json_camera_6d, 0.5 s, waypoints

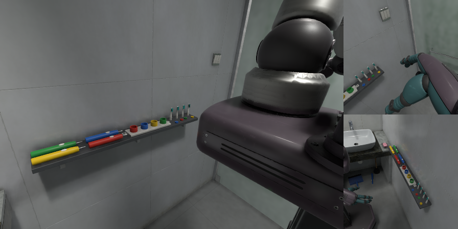R 399 -123 676, -74 41 53, 39 -38 84, 96, tips 15 -12 123, 23 106 124, 6 106 125, -10 40 66, -21 38 60. Base. Camera 415, 6 -93 -37
{"arm": {"position": [0.399, -0.123, 0.676], "rotation": [-0.549, -0.827, -0.121, 0.388, -0.381, 0.840], "gripper": 0.096, "thumb": [0.015, -0.012, 0.123], "index": [0.023, 0.106, 0.124], "middle": [0.006, 0.106, 0.125], "ring": [-0.010, 0.040, 0.066], "little": [-0.021, 0.038, 0.060]}, "base": [0.000, 0.000, 0.000]}

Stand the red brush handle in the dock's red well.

{"arm": {"position": [0.261, -0.043, 0.726], "rotation": [-0.752, -0.659, -0.012, -0.001, -0.017, 1.000], "gripper": 0.096, "thumb": [0.015, -0.012, 0.123], "index": [0.023, 0.106, 0.124], "middle": [0.005, 0.106, 0.125], "ring": [-0.010, 0.040, 0.067], "little": [-0.021, 0.038, 0.060]}, "base": [0.000, 0.000, 0.000]}
